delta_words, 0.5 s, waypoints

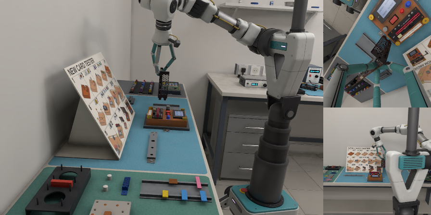R 5 208 1124, -1 93 37, -98 7 -20, 0, tips 0 -5 198, 2 5 198, -6 3 198. Base. Camera 398, 2 31 95, 100 -6 0

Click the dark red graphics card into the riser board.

R right 1 down 5 tipaway 0 open 14t500515494i483486491m518490492 B499500500
